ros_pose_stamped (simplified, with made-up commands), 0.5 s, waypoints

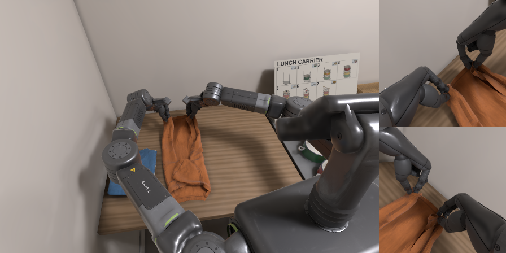R 683 41 90, 5 18 -98, 100 8 6, 0, tips 16 43 123, 24 55 126, 6 52 125, -10 43 56, -22 42 51. L 714 153 91, -4 -18 -98, -85 52 -7, 0, tips 15 -34 125, 23 -49 125, 9 -51 126, -11 -43 56, -22 -42 51. Base. Camera -56 268 764, 69 -20 -69, -32 -95 -4
right_pose: {position: {x: 0.6827, y: 0.0406, z: 0.0896}, orientation: {x: -0.675, y: -0.732, z: -0.082, w: 0.042}}
right_gripper: {position: 0.0000}
right_thumb: {thumb_x: 0.0163, thumb_y: 0.0434, thumb_z: 0.1229}
right_index: {index_x: 0.0244, index_y: 0.0553, index_z: 0.1259}
right_middle: {middle_x: 0.0062, middle_y: 0.0523, middle_z: 0.1247}
right_ring: {ring_x: -0.0104, ring_y: 0.0432, ring_z: 0.0560}
right_little: {little_x: -0.0220, little_y: 0.0416, little_z: 0.0511}
left_pose: {position: {x: 0.7143, y: 0.1534, z: 0.0905}, orientation: {x: 0.483, y: -0.871, z: 0.071, w: 0.061}}
left_gripper: {position: 0.0003}
left_thumb: {thumb_x: 0.0150, thumb_y: -0.0343, thumb_z: 0.1252}
left_index: {index_x: 0.0228, index_y: -0.0486, index_z: 0.1252}
left_middle: {middle_x: 0.0087, middle_y: -0.0505, middle_z: 0.1257}
left_ring: {ring_x: -0.0105, ring_y: -0.0427, ring_z: 0.0557}
left_little: {little_x: -0.0220, little_y: -0.0419, little_z: 0.0511}
base: {forward: 0.0000, left: 0.0000, turn_left: 0.000}

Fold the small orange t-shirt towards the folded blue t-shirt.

right_pose: {position: {x: 0.6672, y: 0.0433, z: 0.1137}, orientation: {x: -0.669, y: -0.738, z: -0.071, w: 0.053}}
right_gripper: {position: 0.0004}
right_thumb: {thumb_x: 0.0173, thumb_y: 0.0579, thumb_z: 0.1167}
right_index: {index_x: 0.0217, index_y: 0.0452, index_z: 0.1215}
right_middle: {middle_x: 0.0054, middle_y: 0.0444, middle_z: 0.1206}
right_ring: {ring_x: -0.0105, ring_y: 0.0435, ring_z: 0.0559}
right_little: {little_x: -0.0212, little_y: 0.0408, little_z: 0.0520}
left_pose: {position: {x: 0.6962, y: 0.1570, z: 0.1144}, orientation: {x: 0.492, y: -0.866, z: 0.061, w: 0.069}}
left_gripper: {position: 0.0000}
left_thumb: {thumb_x: 0.0170, thumb_y: -0.0588, thumb_z: 0.1162}
left_index: {index_x: 0.0200, index_y: -0.0377, index_z: 0.1208}
left_middle: {middle_x: 0.0056, middle_y: -0.0401, middle_z: 0.1201}
left_ring: {ring_x: -0.0103, ring_y: -0.0427, ring_z: 0.0555}
left_little: {little_x: -0.0215, little_y: -0.0416, little_z: 0.0514}
